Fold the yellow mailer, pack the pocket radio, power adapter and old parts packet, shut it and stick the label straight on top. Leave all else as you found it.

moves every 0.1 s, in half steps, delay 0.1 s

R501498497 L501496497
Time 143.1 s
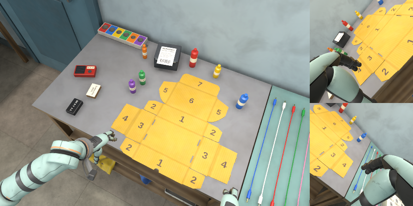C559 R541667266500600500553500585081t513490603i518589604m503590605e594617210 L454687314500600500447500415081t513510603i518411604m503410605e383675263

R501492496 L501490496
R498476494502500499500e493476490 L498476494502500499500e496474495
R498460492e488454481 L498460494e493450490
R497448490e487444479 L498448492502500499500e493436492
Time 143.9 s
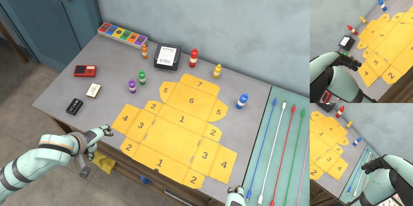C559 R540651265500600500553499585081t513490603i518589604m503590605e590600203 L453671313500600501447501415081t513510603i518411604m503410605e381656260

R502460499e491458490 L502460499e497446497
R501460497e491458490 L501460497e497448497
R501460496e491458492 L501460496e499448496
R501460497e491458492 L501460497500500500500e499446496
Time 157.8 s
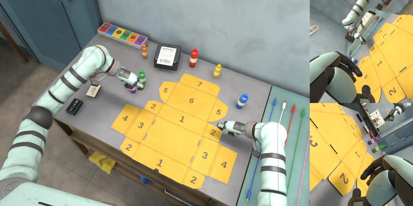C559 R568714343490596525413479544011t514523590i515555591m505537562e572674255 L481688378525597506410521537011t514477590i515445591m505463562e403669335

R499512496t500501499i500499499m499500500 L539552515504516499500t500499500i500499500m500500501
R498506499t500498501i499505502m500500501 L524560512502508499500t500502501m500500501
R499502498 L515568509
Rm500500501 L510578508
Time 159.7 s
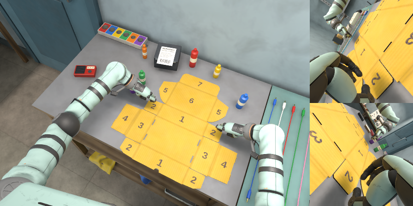C559 R568717343490596525413479544011t514523590i514556592m505537562e571676255 L489717383526596506413521544011t514477590i515444591m505463562e419676332

R491528496 L491532496
R491528498 L493534498
R493524498 L495526497
R495518497 L497516497
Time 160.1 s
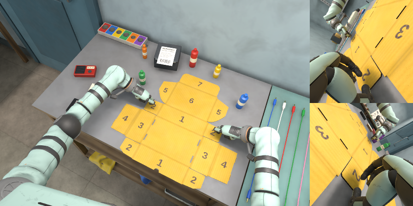C559 R566724343490596525413479544011t514523590i514556592m505537562e569678256 L488724383526596506413521544011t514477590i515444591m505463562e421678331

R497510497 L499510496
R499506498 L501506496
hold
hold
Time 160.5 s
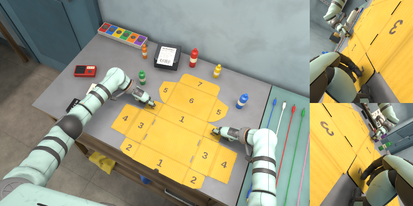C559 R566726343490596525413479544010t514523589i514556592m505537562e568678257 L488726382526596506413521544010t514476589i515444591m505463562e422678330

hold
R485500506t501499502 L512502491t501501502
R474498511 L523500486t501502502
R479498507 L517500487
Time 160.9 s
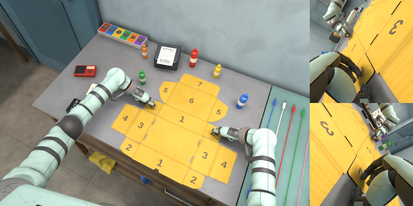C559 R564726344490596525413480544010t514523590i514556592m505537562e568679257 L489726382526596506413520544010t514476590i515444591m505463562e422679330

L510500491500500498500
R490496502 L509498494
R490490502t501503500 L507490494t502498500
R490480502t501504499 L507480494t502497499
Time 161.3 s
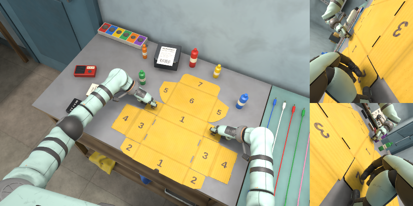C559 R563725344490596525413480544014t514520593i514556592m505537562e568679257 L490725381526596507413520544014t514480592i515444591m505463562e422679330

R488468503t500505498 L508470492t501495498
R486460502t500507497 L510462489t500493497
R480458503t500509496 L515458486
R475460508t501510496 L523458484t500491496
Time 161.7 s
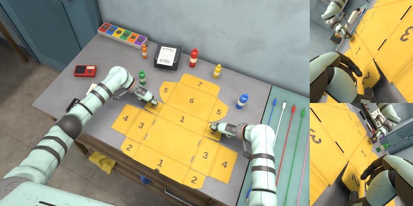C559 R562719345490596525413480544016t514518593i514556592m505537562e570677256 L492719381526596507413520544016t515482593i515444591m505463562e420678331

R470464512t501510496 L528462482t500490496
R465470515t502510496 L534470481t501490496
R461476518t503510496 L538476480t502491496
R457484519 L540486477t502493498
